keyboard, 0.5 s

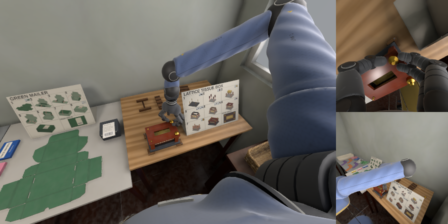R 18 651 493, 0 100 -1, 93 0 -36, 24, tips 0 -24 158, 15 23 160, -15 22 161. Base. Head -19 48. Camera 1581, 0 75 67, 100 0 0

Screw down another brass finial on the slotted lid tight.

> d1 r1 s2 q51
